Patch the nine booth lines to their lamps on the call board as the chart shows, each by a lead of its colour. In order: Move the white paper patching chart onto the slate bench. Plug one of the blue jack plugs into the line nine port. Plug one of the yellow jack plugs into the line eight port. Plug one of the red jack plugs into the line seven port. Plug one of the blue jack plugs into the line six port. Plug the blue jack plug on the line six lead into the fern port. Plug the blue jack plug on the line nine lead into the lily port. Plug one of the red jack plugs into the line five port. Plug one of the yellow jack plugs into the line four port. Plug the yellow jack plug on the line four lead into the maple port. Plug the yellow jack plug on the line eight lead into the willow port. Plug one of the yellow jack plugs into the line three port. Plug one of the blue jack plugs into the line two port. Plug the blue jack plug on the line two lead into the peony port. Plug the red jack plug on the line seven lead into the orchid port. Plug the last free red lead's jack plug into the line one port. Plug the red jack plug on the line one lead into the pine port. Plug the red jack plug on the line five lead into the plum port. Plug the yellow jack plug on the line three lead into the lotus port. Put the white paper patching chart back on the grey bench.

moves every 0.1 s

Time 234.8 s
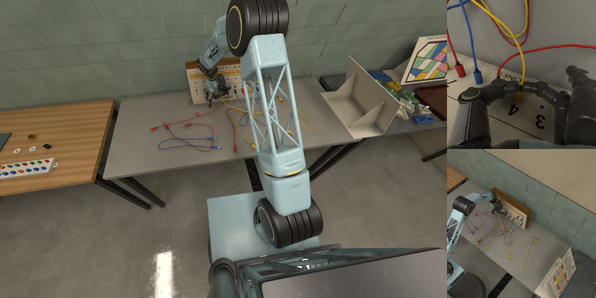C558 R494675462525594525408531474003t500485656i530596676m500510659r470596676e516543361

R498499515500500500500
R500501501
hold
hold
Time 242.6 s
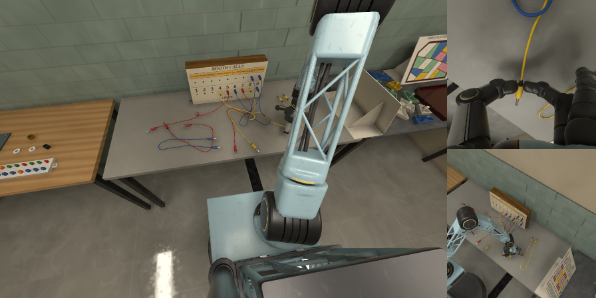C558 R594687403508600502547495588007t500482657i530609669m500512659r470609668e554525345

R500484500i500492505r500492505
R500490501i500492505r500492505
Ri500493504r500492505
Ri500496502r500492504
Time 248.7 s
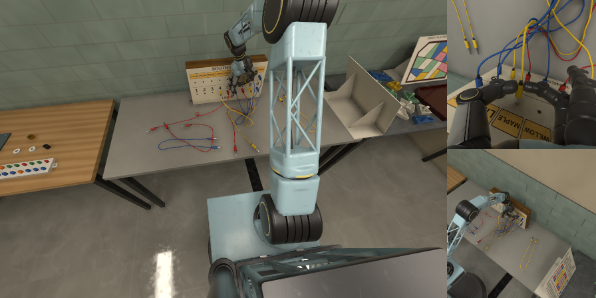C558 R531654463529595513409531474007t500482657i530598675m500512659r470595676e535534355

R499500506
R499500506
R499500506
R500500500
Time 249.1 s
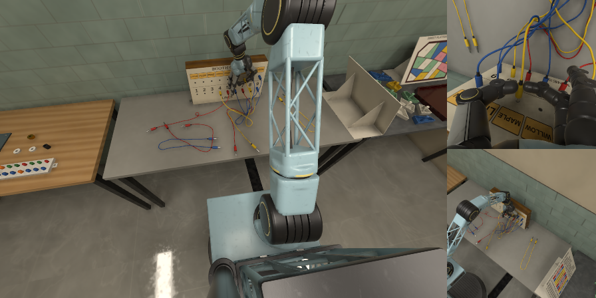C558 R531654465529595513409531474007t500482657i530598675m500512659r470595676e535535357

hold
hold
hold
hold
R501500498t500510495i500499500m500483490
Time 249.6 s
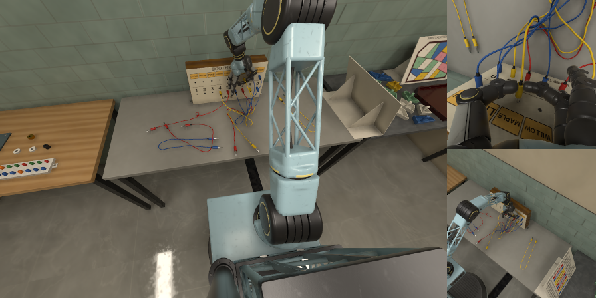C558 R531654464529595513409531474007t500482657i530598675m500512659r470595676e535535356

R501501497501499500500t500504498m500492496
R502501496503498501500t500499500i500501500m500499500
R502502495505497502500i500501500m500501500
R503503494506496502500t500499500
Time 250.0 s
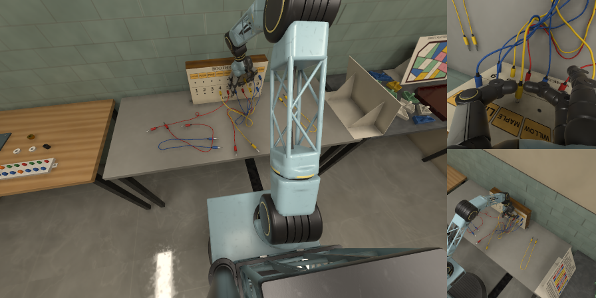C558 R531654464527595517409531473010t500480657i530598675m500513660r470595676e536532354

R502503495505496502500m500501500
R501502497503497502500t500498500m500502500
Rt500496500m500504500
Rt500495500
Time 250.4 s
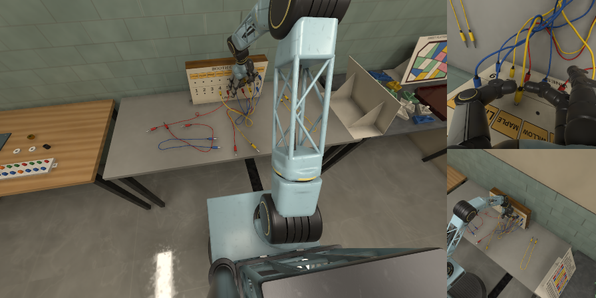C558 R532655462524594523409530471013t500479657i530598676m500515660r470595676e537530351

R500500500t500498500i500510494m500504500r500511494
Rt500503501i500527481m500498500r500530480
Rt500507501m500495500
Rm500495500
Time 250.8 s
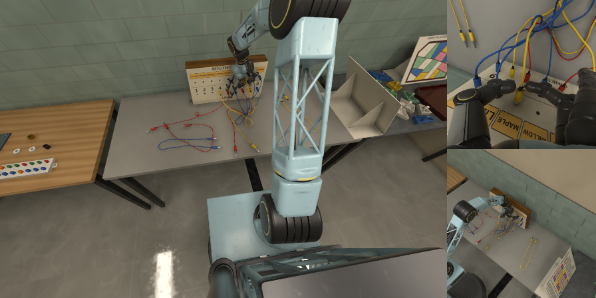C558 R532655462524594523409530470014t500479658i530618662m500516660r470618662e537530351

Rt500505500m500495500
Rt500501500m500495500
Rt500498500m500499500
Rt500504497i500498502m500493496r500497502
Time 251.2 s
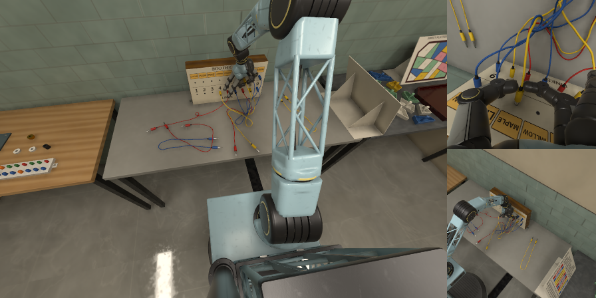C558 R532655462524594523409530470007t500482658i530624657m500512660r470625657e537530351

Rt500510494i500493506m500486491r500493506
Rt500514492m500480487r500493506
Rt500514493i500492506m500480488r500492506
R499500501i500492506m500481488r500492506
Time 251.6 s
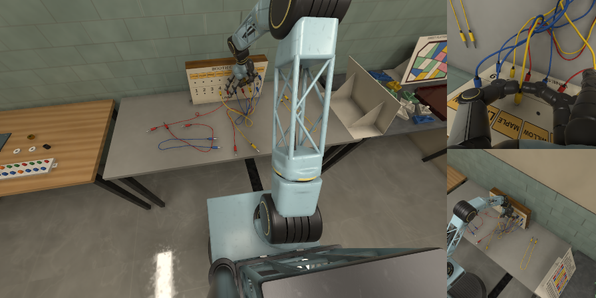C558 R532655462524594523409530471000t500485656i530618663m500508657r470618663e537530351

R499500502500501500500t500513493i500492506r500492506
Ri500492505m500481488r500492505
R498500504i500492505r500492505
R498499506500500500500i500492505r500492505
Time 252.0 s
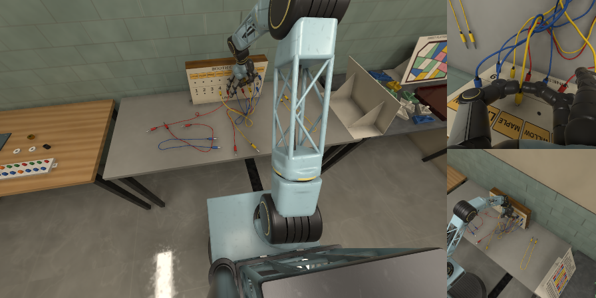C558 R532655463524594523409530472000t500485656i530608669m500508658r470608669e537530351

R498499508500501500500i500492505r500492505
R498499509501501500500i500492505r500492504
R498499511i500493503r500493504
R497499512r500494503
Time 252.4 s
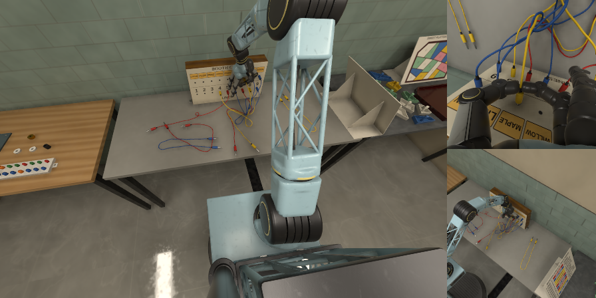C558 R532655464525594523408530474000t500486656i530599675m500508658r470599674e536531353

R497499514500500500500
R496499516501500500500i500497501r500497501
R500501501500500500500
hold
